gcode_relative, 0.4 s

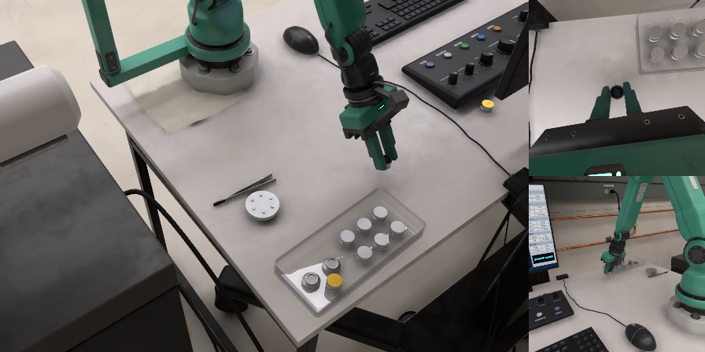R 434 77 47, 49 9 -87, 19 -98 1, 23. Camera 834 -490 781, -52 38 -77, 59 81 1

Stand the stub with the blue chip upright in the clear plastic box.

G91 G1 X28.1 Y-79.5 Z22.2 A-2.8 B-0.5 C-5.4 S13.5
